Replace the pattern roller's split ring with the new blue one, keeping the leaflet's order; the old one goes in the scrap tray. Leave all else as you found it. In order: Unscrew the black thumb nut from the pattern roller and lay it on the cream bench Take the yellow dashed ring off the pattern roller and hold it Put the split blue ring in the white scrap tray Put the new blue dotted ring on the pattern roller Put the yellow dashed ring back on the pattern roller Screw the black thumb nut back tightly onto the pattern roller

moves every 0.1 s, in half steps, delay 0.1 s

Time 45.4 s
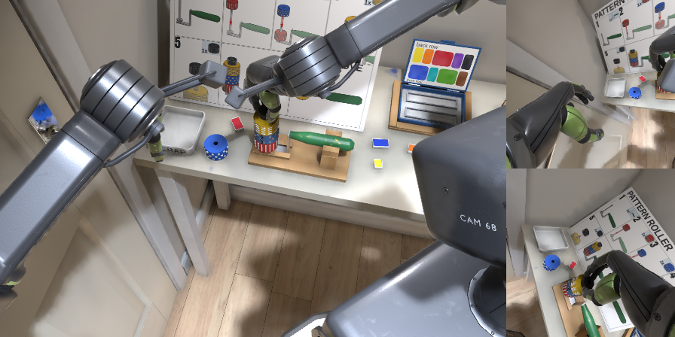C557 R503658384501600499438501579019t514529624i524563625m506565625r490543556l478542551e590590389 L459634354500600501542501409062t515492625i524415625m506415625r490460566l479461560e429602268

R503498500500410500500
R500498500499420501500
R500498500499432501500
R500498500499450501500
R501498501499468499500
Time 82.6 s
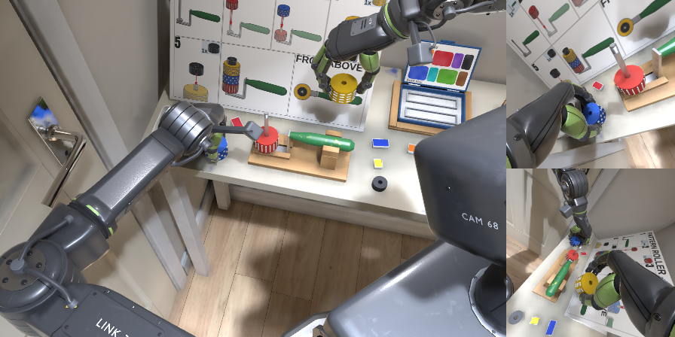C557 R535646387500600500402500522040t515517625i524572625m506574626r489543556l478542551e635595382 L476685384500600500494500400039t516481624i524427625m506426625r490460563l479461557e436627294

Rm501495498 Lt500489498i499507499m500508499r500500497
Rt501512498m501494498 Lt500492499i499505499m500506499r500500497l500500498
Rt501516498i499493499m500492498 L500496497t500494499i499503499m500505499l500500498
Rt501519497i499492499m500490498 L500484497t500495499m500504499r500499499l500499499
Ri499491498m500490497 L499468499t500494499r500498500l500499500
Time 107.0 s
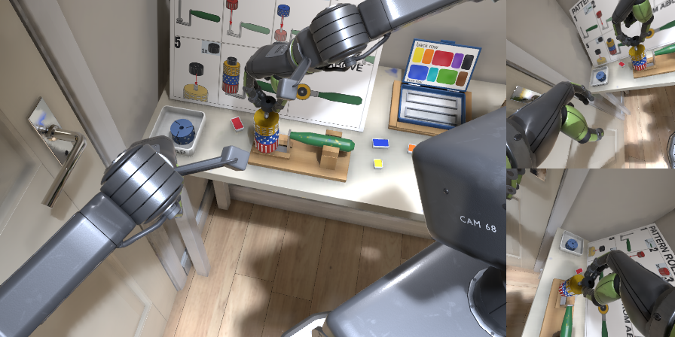C557 R503655385500600500417500555018t515530624i524562625m506564625r490543556l478542551e597587388 L466647338500600500529500404060t515491625i524416625m506416626r490460566l479461560e427610255

R499500490
R500500492
R501502493
R501504496
R501506499
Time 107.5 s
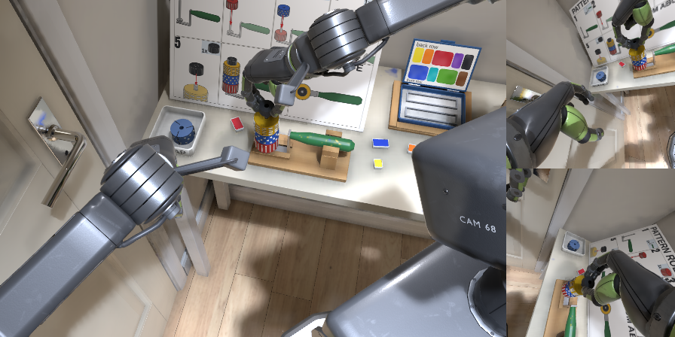C557 R503655383500600500417500555018t515530624i524562625m506564625r490543556l478542551e596587388 L466647338500600500529500404060t515491625i524416625m506416626r490460566l479461560e427610255

R501506499
R503506500
R504504499
R504504499t501523492
R501504499
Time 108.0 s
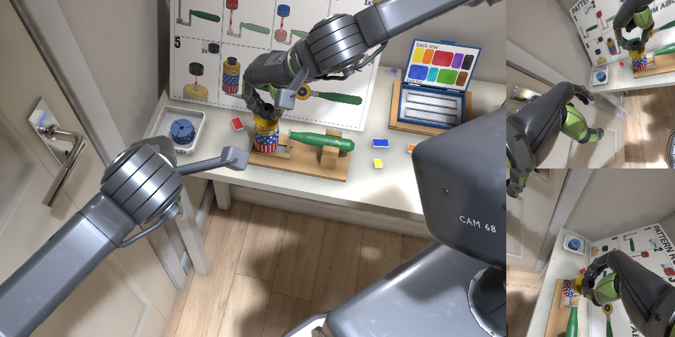C557 R503657383500600500417500555018t515530624i524562625m506564625r490543556l478542551e595588389 L466647338500600500529500404060t515491625i524416625m506416626r490460566l479461560e427610255

R501504499
R503504500
hold
R501498499
hold
R503498500
hold
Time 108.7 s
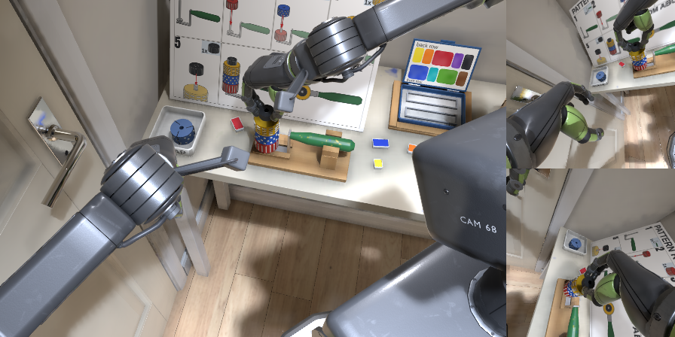C557 R503658383500600500417500555018t514530624i524562625m506564625r490543556l478542551e595589389 L466647338500600500529500404060t515491625i524416625m506416626r490460566l479461560e427610255

hold
hold
R501498499499516501500
R501498499499536501500
R501498499500564500500
R500498500501588501500
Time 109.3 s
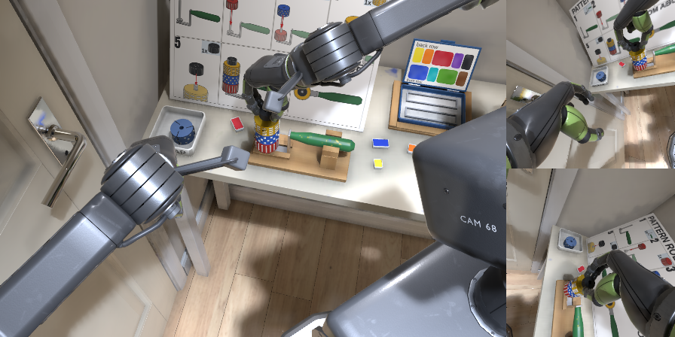C557 R503658383500600499434501575018t514530624i524562625m506564625r490543556l478542551e589587388 L466647338500600500529500404060t515491625i524416625m506416626r490460566l479461560e427610255

R500498500501600501500t504523492i498489496e408478471
R500498500501602501500
R500498500501602501500
R500498500500604500500
R501498501500602500500
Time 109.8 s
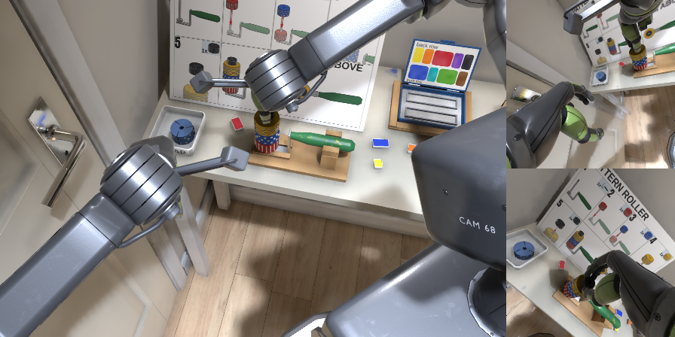C557 R503658384500600500522500597018t514530624i524562625m506564625r490543556l478542551e566586380 L466647338500600500529500404060t515491625i524416625m506416626r490460566l479461560e427610255

R501498501501602501500
R503498500500602503500e442524474
R503498500500602503500e452540483
R504498501499602501500e460556495
R507500501499602501500e466536489
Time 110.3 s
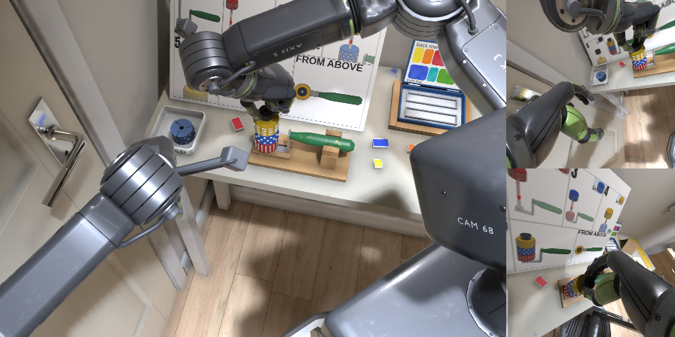C557 R502658384500600500592500538018t514530624i524562625m506564625r490543556l478542551e552595375 L466647338500600500529500404060t515491625i524416625m506416626r490460566l479461560e427610255

R507500501500602500500e470512479
R507498499501602501500e477504483
R506498497501600501500t504524491i498488496
R506500500501602501500
R507500501500602503500e531534537
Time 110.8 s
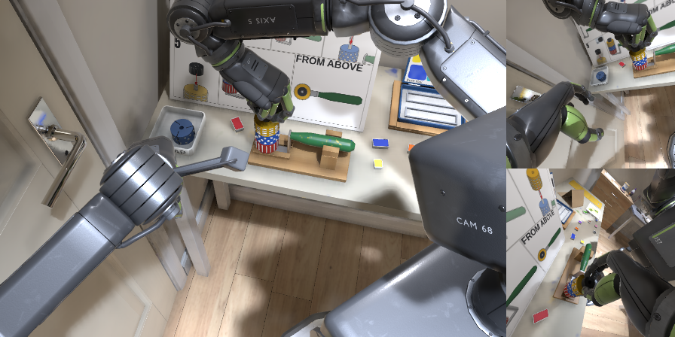C557 R503658384501600501584500446018t514530624i524562625m506564625r490543556l478542551e549599374 L466647338500600500529500404060t515491625i524416625m506416626r490460566l479461560e427610255

R506500500500602503500
R507500499500600503500
R506500497501600501500
R506500497501602501500
R506500497500602503500
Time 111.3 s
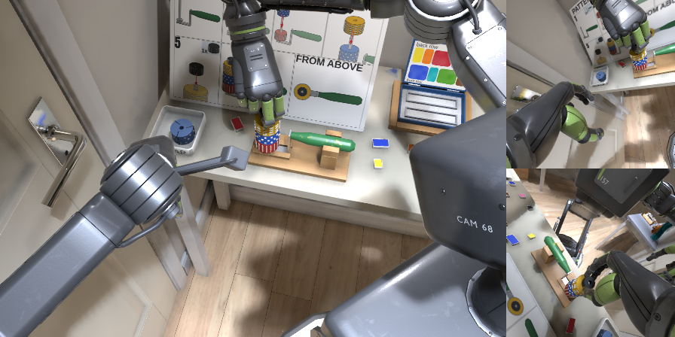C557 R503658384501600500505500400017t514530624i524561625m506564625r490543556l478542551e567600386 L466647338500600500529500404060t515491625i524416625m507416626r490460566l479461560e427610255

R504502499501602504500e599470527
R503500497503598503500
R504500496500574503500
R504500499500550503500
R504500499501526501500
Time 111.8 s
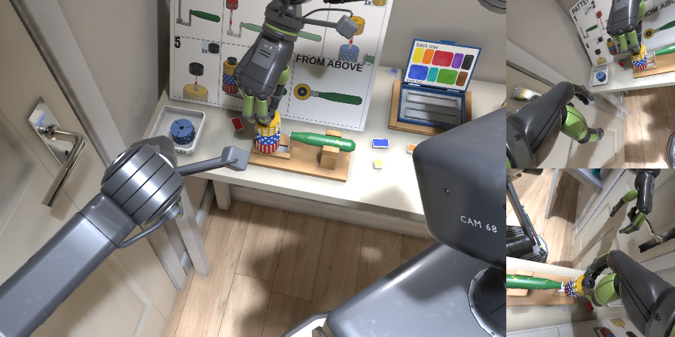C557 R503658384501600499435500424017t514530624i524561625m506564625r490543556l478542551e587593389 L466647338500600500529500404060t515491625i524416625m506416626r490460566l479461560e427610255

R503500497501512501500
hold
hold
hold
R503500500500494500500t502512497i499494498m500494498
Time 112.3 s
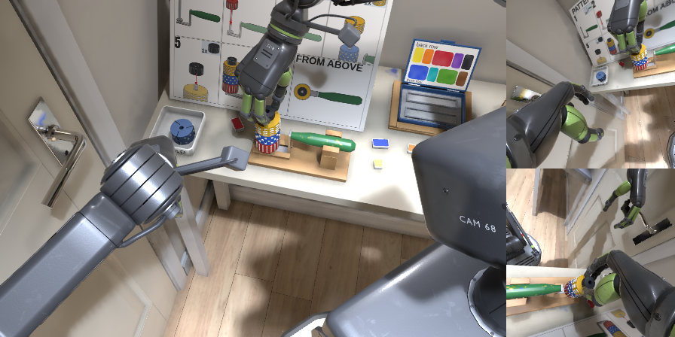C557 R503658384500600499431500428017t514530624i524561625m506564625r490543556l478542551e588592389 L466647338500600500529500404060t515491625i524416625m506416626r490460566l479461560e427610255

R503500500500482500500t499500500i500499500m500499500
R500500500501448499500t500498500i500502500m500502500
R500500500501412499500t500496500i500504500m500504500
R500500500499394499500t500493500i500509500m500508500r500499502l500499501
R499498499499392499500t500493500i500510500m500507500r501496503l501497503
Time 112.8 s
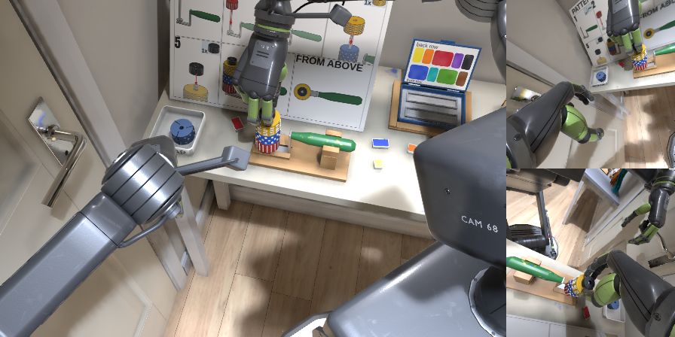C557 R503658384500600500480500402027t515525624i524566625m506568625r490543556l478541551e574599388 L466647338500600500529500404060t515491625i524416625m506416626r490460566l479461560e427610255

R500496497499390499500t500496500i500506500r500499505l501498505
R501496496500390497500m501501500r500499504
R503496497500392497500r500501505l500500502
R503496497500392497500r500499505l500500502e433486448
R501496499500390497500e446464447
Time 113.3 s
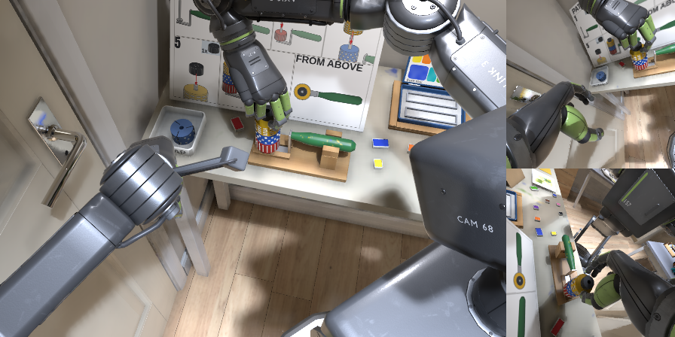C557 R503659384500600500572500431036t515521624i524573625m507572625r490541563l478539556e551602377 L466647338500600500529500404060t515491625i524416625m506416626r490460566l479461560e427610255

R501496499500392497500r500500502
R503496500500392497500r500500501l501500502e494480486
R503496500499392499500e513492507
R503496500500394500500e527498521
R500496500500394500500l500500501e530468510
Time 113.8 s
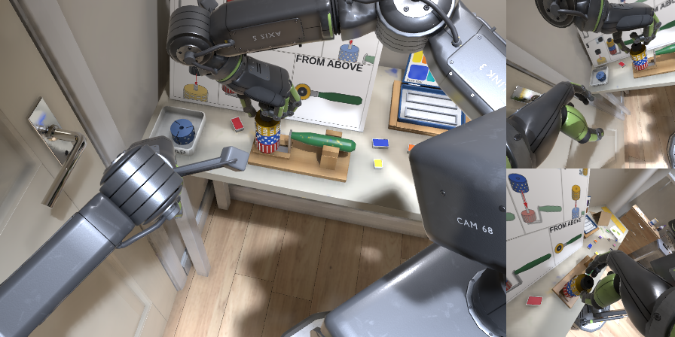C557 R503658384500600500597500525036t515521624i524573625m507572625r490540566l479539559e551596375 L466647338500600500529500404060t515491625i524416625m506416626r490460566l479461560e427610255

R500496500501394499500e533446501
R501496499501396499500
R503498497499394499500
R503498500499394499500
R503496500500394500500
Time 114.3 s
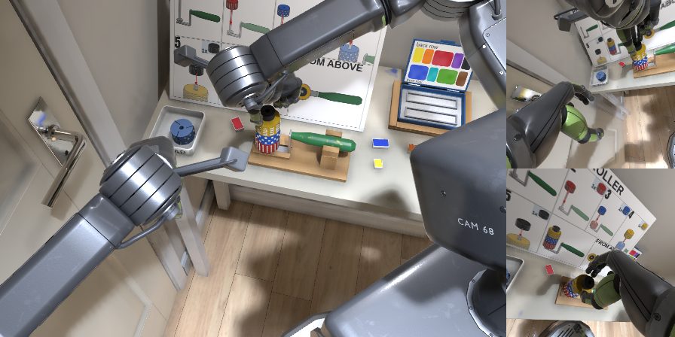C557 R503658384500600500532500595036t515521624i524573625m507572625r490540566l479539559e564585379 L466647338500600500529500404060t515491625i524416625m506416626r490460566l479461560e427610255

R501496499500392500500
R503496497499394499500
R504498499499396499500
R503498500500396500500
R504500501500396500500
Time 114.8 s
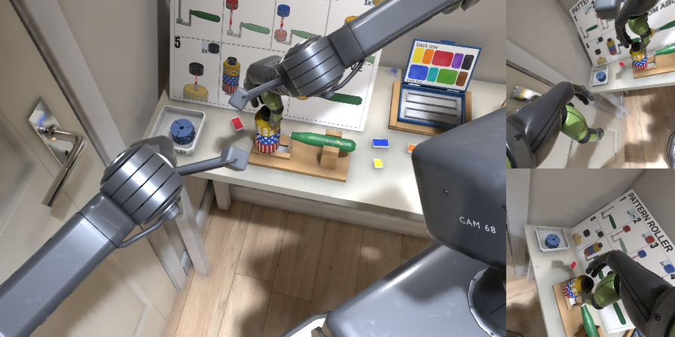C557 R503658384500600500437500578036t515521624i524573625m507572625r490540566l479539559e589587388 L466647338500600500529500404060t515491625i524416625m506416626r490460566l479461560e427610255

R504500501499406499500
R504498501499418499500
R501498501497428500500
R501498501499444501500
R501500501499460501500
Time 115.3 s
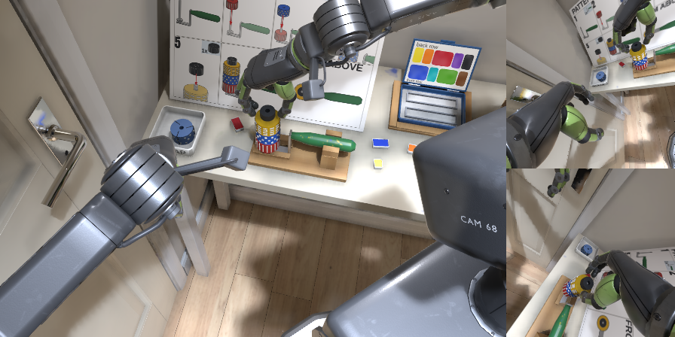C557 R503658384500600500401500515036t515521624i524573625m507572625r490540566l479539559e601595391 L466647338500600500529500404060t515491625i524416625m506416626r490460566l479461560e427610255

R503500500500478500500
R501498499500490500500
hold
hold
hold
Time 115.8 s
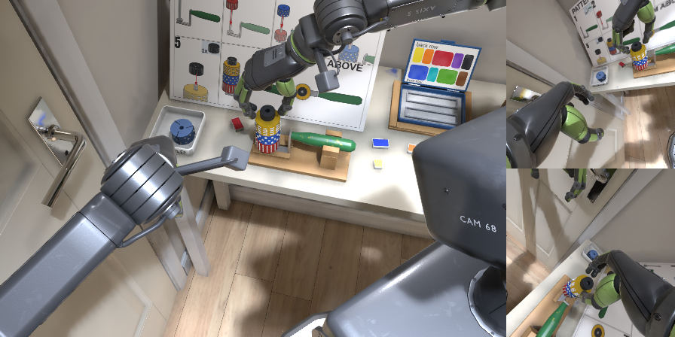C557 R503658384500600500400500504036t515521624i524573625m507572625r490540566l479539559e601597392 L466647338500600500529500404060t515491625i524416625m506416626r490460566l479461560e427610255

Rt500508500i500493500m500492500
Rt501505500i500499500m500498500
Rt500501500
Rt500503500i500496500m500495500
Ri500496500m500496500
Rm500496500
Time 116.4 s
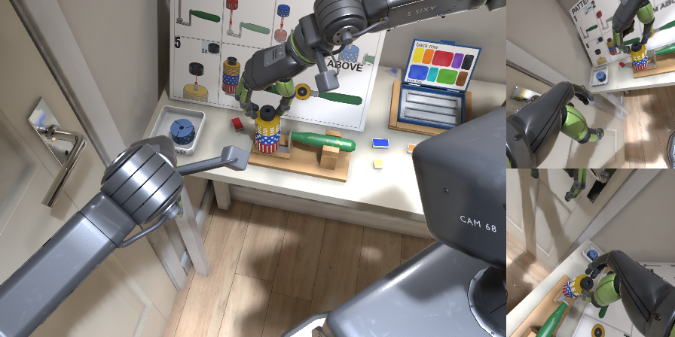C557 R503658384500600500400500504024t515526624i524567625m507565625r490540566l479539559e601597392 L466647338500600500529500404060t515491625i524416625m506416626r490460566l479461560e427610255

Rt500499500i500496500m500498500
Rt501513497i499495499m499494498r500500499l500500499
Rt502524492i498490497m499489495r500500497l501500497
Rt502520494i499493498m499492497
R501498499500508500500t502521493i499492497m500491496r500500497
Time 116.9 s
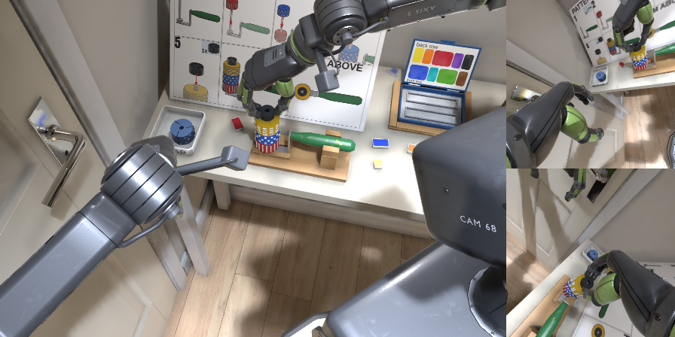C557 R503658384500600500400500504019t515529624i523564625m506563625r490540563l479539557e601597392 L466647338500600500529500404060t515491625i524416625m506416626r490460566l479461560e427610255

R501496499500536500500t503523492i499490497m500489496r500500497l501501498
R501496499501560501500t502522492l501501498
R501496499501574501500r500500497l500500498
R500496500501584501500t503523492m499489495r500500497l500500498
R499496499500592503500t503524491i498489496m499488494l500500498
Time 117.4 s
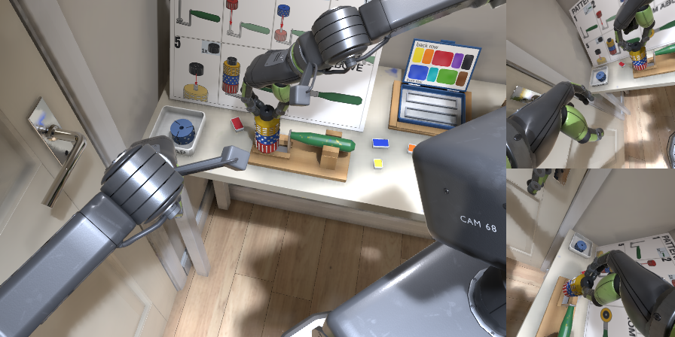C557 R503658384500600500417500555018t515530624i524564625m506564625r490540560l479540554e596590389 L466647338500600500529500404060t515491625i524416625m507416626r490460566l479461560e427610255

R499496499500600503500
R501496499500606500500t503522492m500489495r500501498l500501498
R501496499500610500500i498490497e399482468
R501496499501610501500
R501496499501608501500t503521493r499501499l500501499
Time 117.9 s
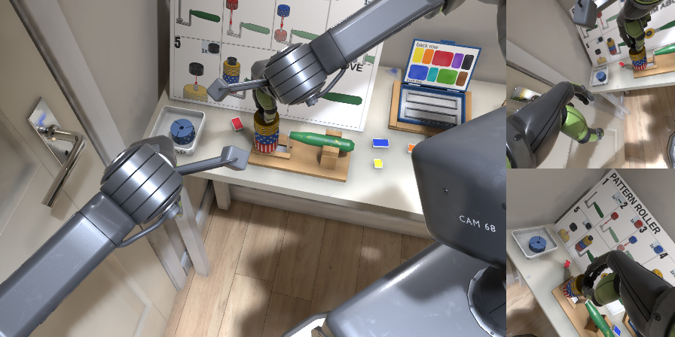C557 R503658384499600500498500600018t515530624i524564625m506564625r491541557l479541551e572586383 L466647338500600500529500404060t515491625i524416625m506416626r490460566l479461560e427610255

R503496497500610500500
R503496497500608500500
R504496499499608501500t502520493i498490497m500489496r500502499e435516467
R503498497499610501500e443530475
R503496497499610501500
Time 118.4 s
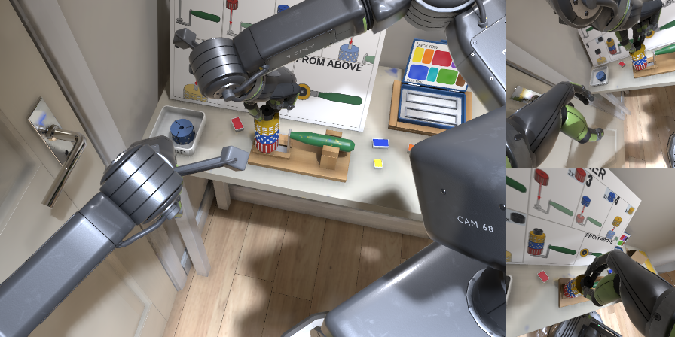C557 R503658384500600501578500562018t515530624i524564625m506564625r490542556l478542551e557589376 L466647338500600500529500404060t515491625i524416625m507416626r490460566l479461560e427610255

R504498499499608501500e463536486
R506500500500608500500e470520482
R506498497500608500500t502519494i498491497m500490496e479514487
R504496499501606501500
R503498500500606503500e520532525
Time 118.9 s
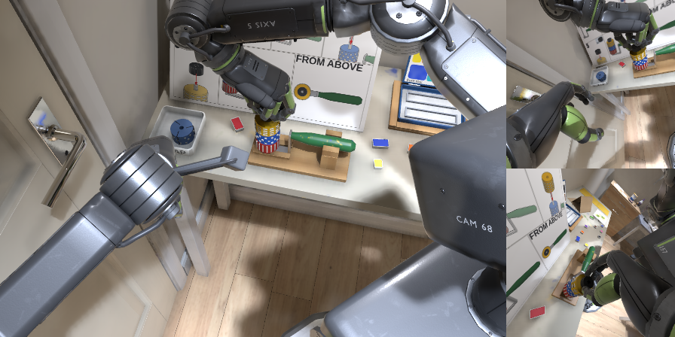C557 R503658384501600500590499457019t514530624i523564625m506564625r490543556l478542551e548598373 L466647338500600500529500404060t515491625i524416625m506416626r490460566l479461560e427610255

R503500500500608503500i499491497
R506498500501608501500
R504498499501608501500e578504549
R504498499500606503500
R504500499500608503500
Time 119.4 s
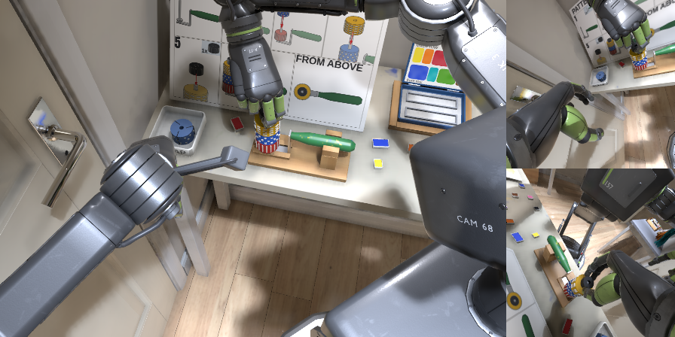C557 R503658384501600500511500401019t514530624i524564625m506564625r490543556l478542551e565601385 L466647338500600500529500404060t515491625i524416625m506416626r490460566l479461560e427610255

R503500500503608503500
R503498500503606503500
R503498497500582503500
R503498497500552503500t503520493
R501498499500528503500
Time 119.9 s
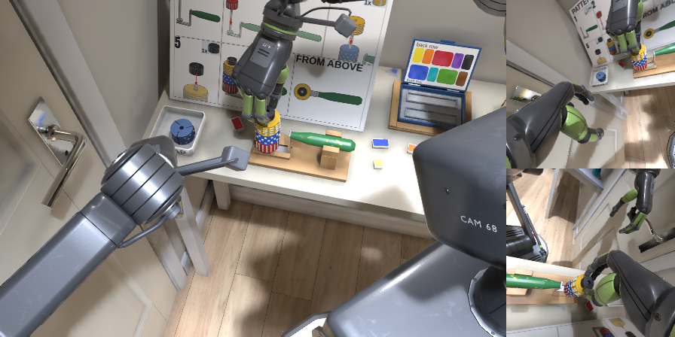C557 R503658384501600499435500424019t514530624i524564625m506564625r490543556l478542551e586594390 L466647338500600500529500404060t515491625i524416625m506416626r490460566l479461560e427610255

R503498500501514501500
hold
Rt503521493i498490497m500489495
hold
hold
R503498497500494500500t502512497i499495499m499494498
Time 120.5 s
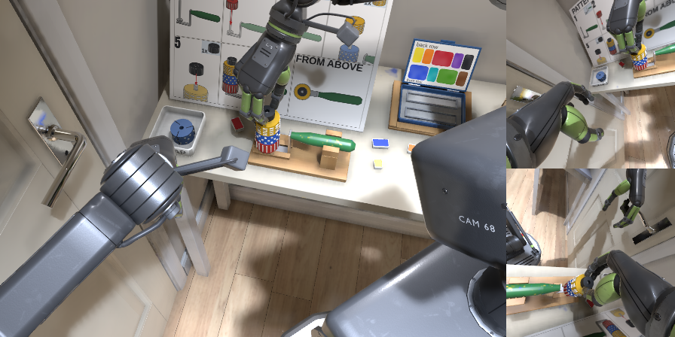C557 R503658384501600500431500428019t514530624i523564625m507564625r490543556l478542551e588593390 L466647338500600500529500404060t515491625i524416625m506416626r490460566l479461560e427610255

R503498497500482500500t500501500i500499500m500499500
R501498499500448500500t500498500i500502500m500502500
R503500500500412500500t499496500i500504500m500504500
R501500499499396499500t499494500i500507500m500508500r500499502l500499501
R501498499500392497500t500493500i500507500m500508500r500498504l500499503
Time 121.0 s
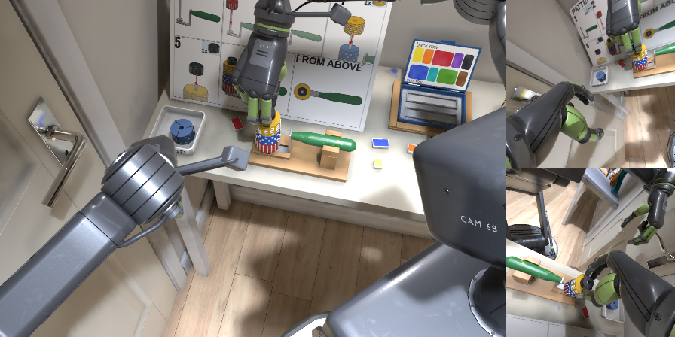C557 R503658384500600500481500402027t515525624i523568625m506568625r490543556l478541551e574600388 L466647338500600500529500404060t515491625i524416625m506416626r490460566l479461560e427610255

R500496497500392497500t500496500i500504500m500505500r500497505l500498506e392516456
R503496497500394497500m500501500r500499506l501499505
R503496497501392499500l501499502
R503498500501392499500r500500504l501500502e432486450
R503498500500392497500r500500502l500500502e447466448
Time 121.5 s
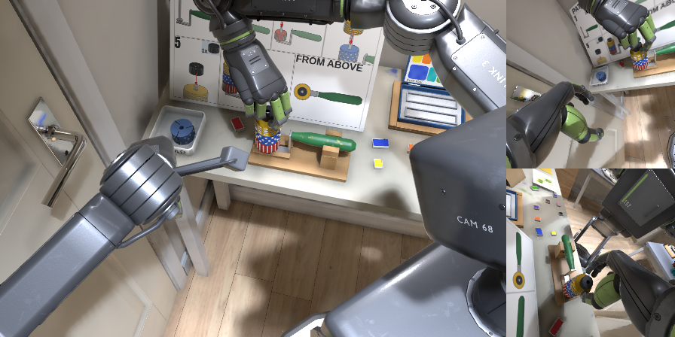C557 R503658384500600500573500431036t515521624i523572625m506572625r490541563l479539556e551601377 L466647338500600500529500404060t515491625i524416625m506416626r490460566l479461560e427610255

R503496500500392497500r500500502
R503498500501392499500r500500502l500500502e491478486
R503498500501392499500e511490506
R503496500500394500500e523498520
R500496500500394500500e528470511
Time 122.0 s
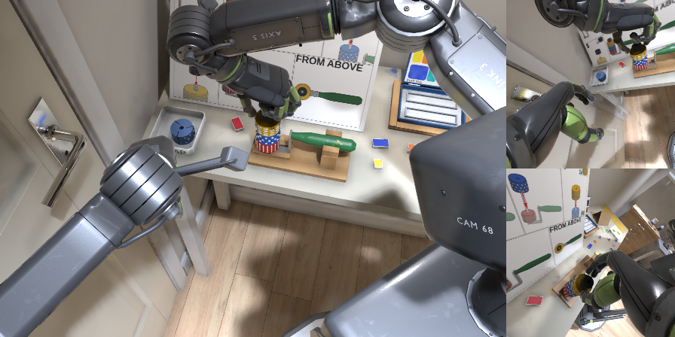C557 R503658384500600499597500524036t515521624i523572625m506572625r490540566l479539559e551596375 L466647338500600500529500404060t515491625i524416625m506416626r490460566l479461560e427610255

R500498500500394500500e533446501
R501498499501394499500
R504498499501394499500
R503496500499392499500
R503496500499392499500e577492536
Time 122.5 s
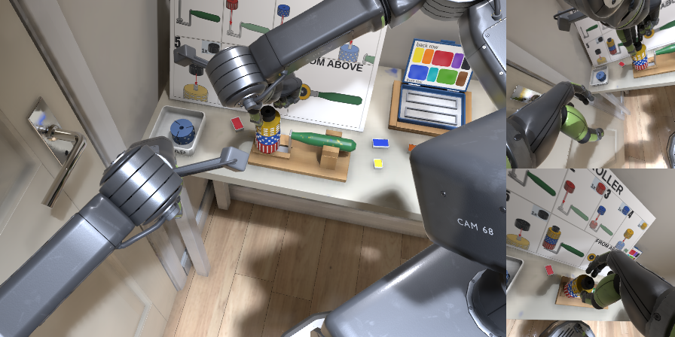C557 R503658384500600500531500595036t515521624i523572625m506572625r490540566l479539559e565585379 L466647338500600500529500404060t515491625i524416625m506416626r490460566l479461560e427610255

R503498500500394500500
R501498499500394500500
R504498499499394499500
R504498499499394499500
R503500500500396500500e588526522
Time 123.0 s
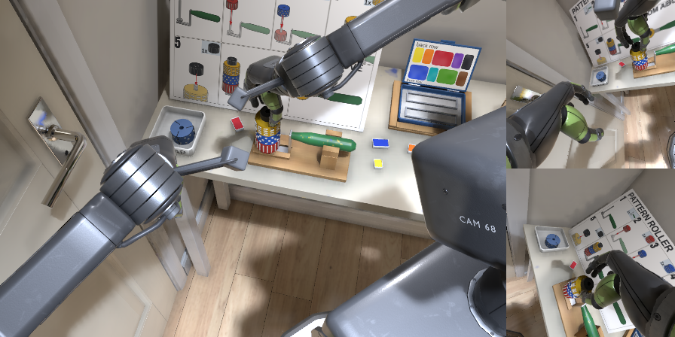C557 R503658384501600500436501577036t515521624i523572625m506572625r490540566l479539559e589588388 L466647338500600500529500404060t515491625i524416625m506416626r490460566l479461560e427610255

R504500501500406500500
R504500501499418499500
R501500501497430500500
R501498501499444501500
R503498500499460501500
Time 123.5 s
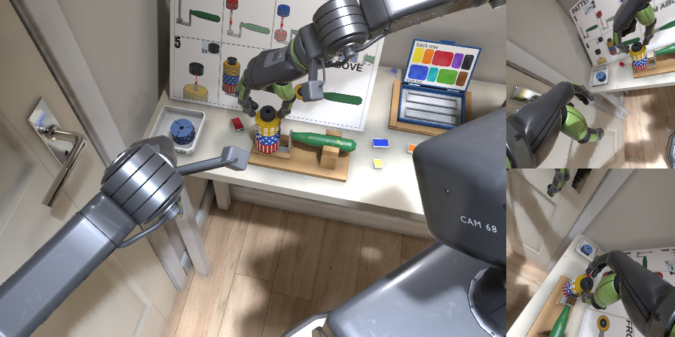C557 R503658384500600500401500515036t515521624i523572625m506572625r490540566l479539559e601595391 L466647338500600500529500404060t515491625i524416625m506416626r490460566l479461560e427610255

R503498500500476500500
R501500499500490500500
hold
hold
Rt500502500i500499500m500498500
Rt500507500i500493500m500493500
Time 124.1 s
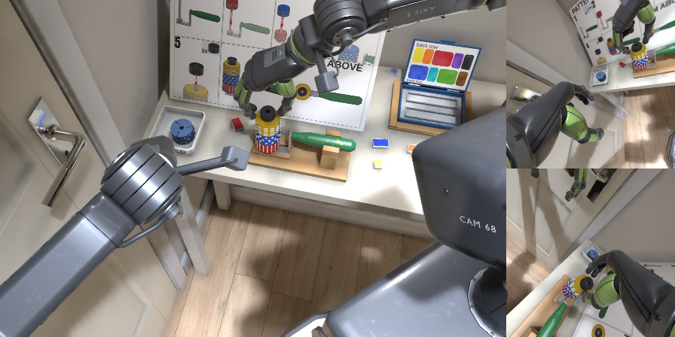C557 R503658384500600500400500504035t515521624i523572625m506572625r490540566l479539559e601597391 L466647338500600500529500404060t515491625i524416625m506416626r490460566l479461560e427610255

Rt501512498i500495500m500495499r500500498l500500499
Rt500504500m500496500r500499500l500500501
Rt500498500i500496500m500496500
Rr500500501
hold
Rt501511498i499497499m500496499r500501499l501500499
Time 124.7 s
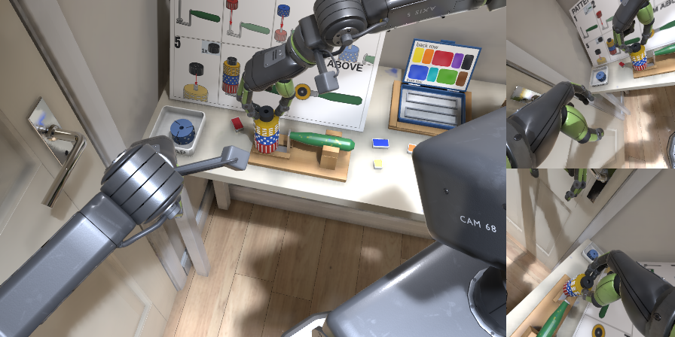C557 R503658384500600500400500504024t515525624i524565625m506564625r490540566l478539560e601597391 L466647338500600500529500404060t515491625i524416625m506416626r490460566l479461560e427610255

Rt503527491i498490496m499490495r500500497l501500497
Rt505539483i498483493m499483491
Rt505537483i498482493m499483491r500500497
R500496500500520500500i498480493m500483492r500500497l501500497
R500496500500550500500t504534484i497481493r500500497
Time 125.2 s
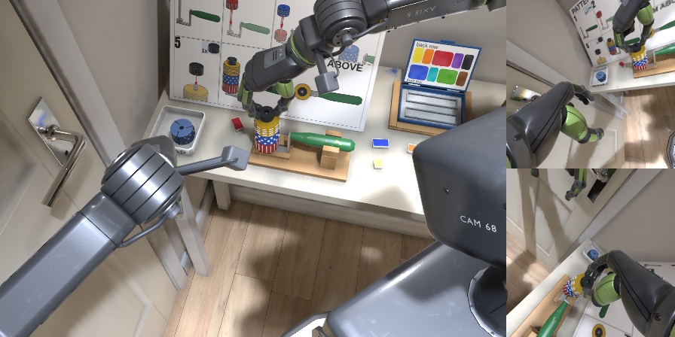C557 R503658384500600500400500506017t515531623i524564624m505562624r490540563l479539557e601596391 L466647338500600500529500404060t515491625i524416625m506416626r490460566l479461560e427610255

R500496497501568501500t504532486i497483494m500484493r500500497
R500496497501580501500t504529489i497485495m499486494r500500497l500500498
R501496499501590501500t504525491i498488496m498488495l500500498
R500494500501596501500t503521493i498490497m499490496r500501497l500500498
R499494499500602503500t503518494i498491497m499491496l500501498
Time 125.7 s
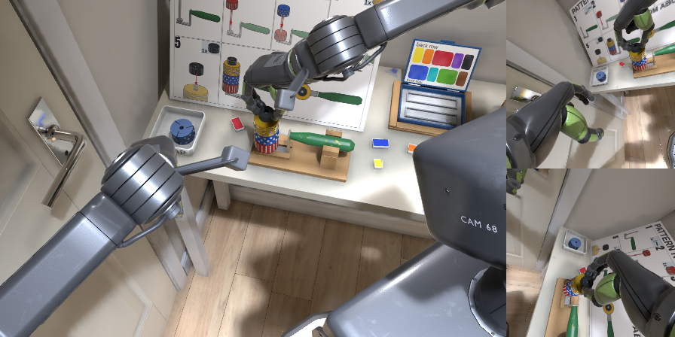C557 R503658384500600499428501569018t514530623i524564625m506563624r491540559l479540553e590588388 L466647338500600500529500404060t515491625i524416625m506416626r490460566l479461560e427610255

R499496499501606501500t503516495m500492497
R501496499500608500500r499501499
R501496499500610500500t503518494i499490497m500491496r499501499l500501499e404496464
R501496499500610500500t503519494
R501496499500610500500t503520494i499489497m499490496r500502499
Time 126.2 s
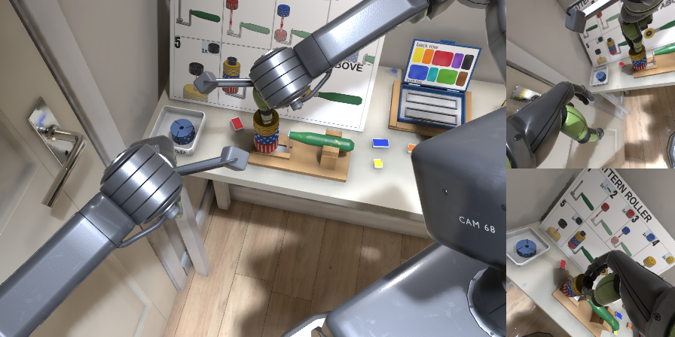C557 R503658384500600499518501598019t515530624i524564625m506563625r490541557l479541551e565587380 L466647338500600500529500404060t515491625i524416625m506416626r490460566l479461560e427610255

R504496499500610500500t503521493
R504496499500610500500e438524469
R503496497500608500500t503520493m500490496e450544482
R503496497500608500500t503519494m500491496e459546488
R506498500500608500500t503518494e467522482
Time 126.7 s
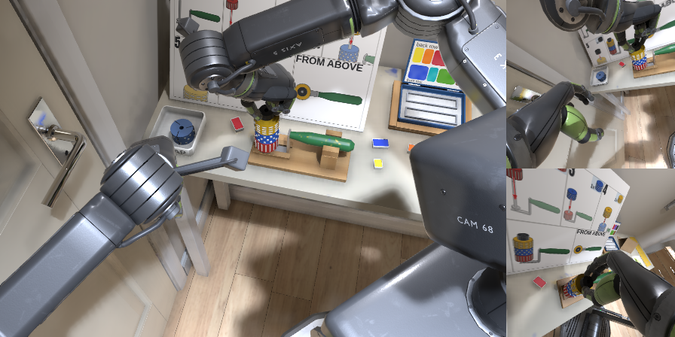C557 R503658384500600500589500545018t515530624i524564625m505563625r490543556l478541551e553594375 L466647338500600500529500404060t515491625i524416625m506416626r490460566l479461560e427610255

R504498499500606500500i498490497e477508480
R504496499500608503500t503517495m500492497
R504496499500608503500
R506498500501608501500e527530532
R506500500501608501500
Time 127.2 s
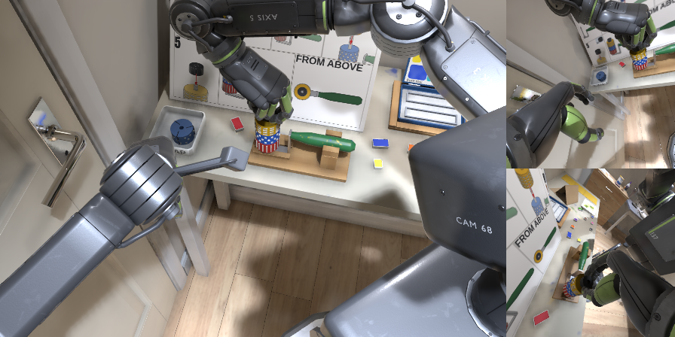C557 R503658384500600500580500440019t515529624i524564625m506563625r490543556l478541551e551601376 L466647338500600500529500404060t515491625i524416625m506416626r490460566l479461560e427610255

R504500499500608503500t502517495i499491497
R504498499500608503500m500493497
R504498499500608503500
R504498499500608503500
R503498500500608503500
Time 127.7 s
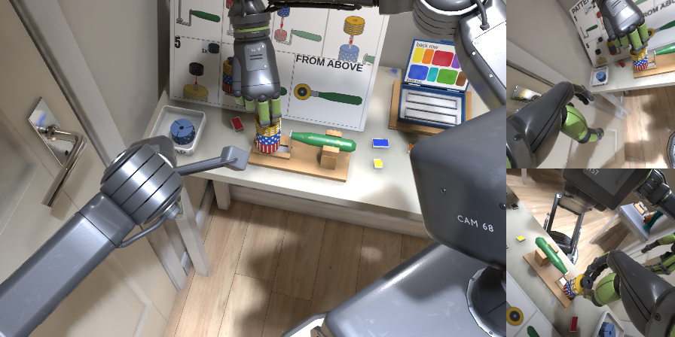C557 R503658384501600500491500400019t514529624i524563625m506562625r490543556l478541551e573599388 L466647338500600500529500404060t515491625i524416625m506416626r490460566l479461560e427610255

R503498497500596503500
R503498497501568504500
R503498497503540503500
R501498499501518501500
R501498499500508500500
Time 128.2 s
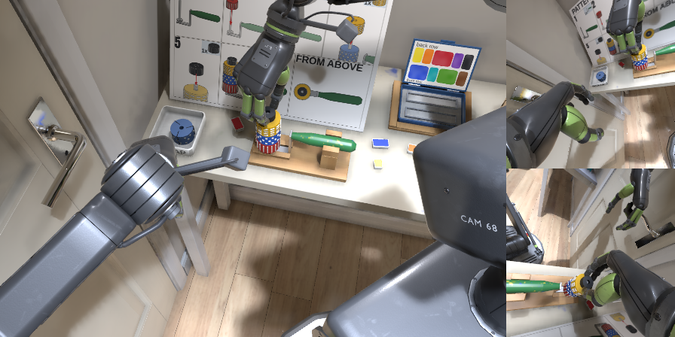C557 R503658384501600500432500427019t515529624i524563625m506562625r490543556l478541551e587593389 L466647338500600500529500404060t515491625i524416625m506416626r490460566l479461560e427610255

hold
hold
R503498497501494501500t503514496i498493498m500494498
R503498497500482500500t501505499i499497499m500498499
R501498499500446500500t500499500i500501500m500501500
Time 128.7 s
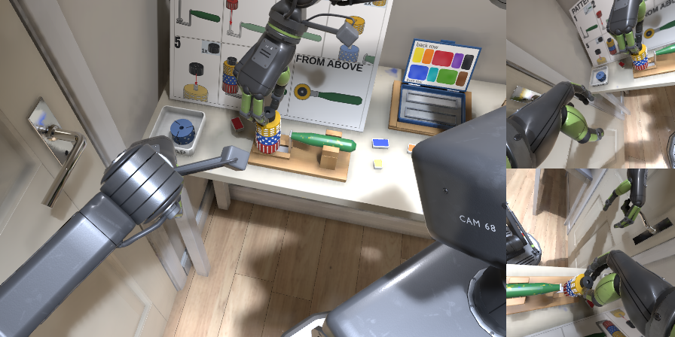C557 R503658384500600500433500426019t515529624i524564625m506563625r490543556l478541551e587593390 L466647338500600500529500404060t515491625i524416625m506416626r490460566l479461560e427610255

R503498500500412500500t499497500i501503500m500503500
R501498499499396499500t499495500i501504500m500505500
R501498499499394499500t499493500i500507500m500509500r500499502l500498502
R503498497500392497500t500495500r500498506l500498505
R503498497500392497500r500499504l501498505
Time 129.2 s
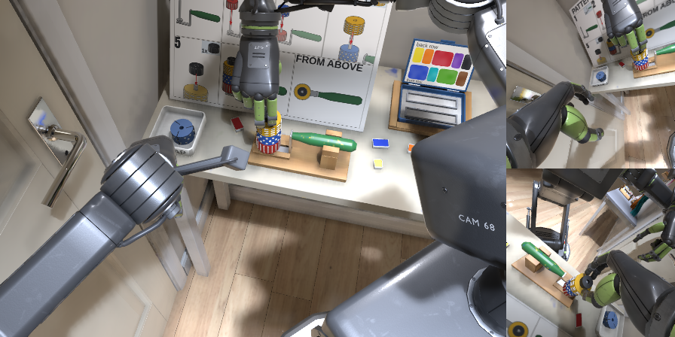C557 R503658384499600500511500401032t515523624i524570625m506570625r490542557l478540552e563602384 L466647338500600500529500404060t515491625i524416625m506416626r490460566l479461560e427610255

R501498499500392497500r500499503l500500503
R503498500500392497500r500498503l500500502e430482445
R503496500501392499500r500498504l500500502e447460448
R503494500501392499500
R504498499500392497500l501500502e491482486
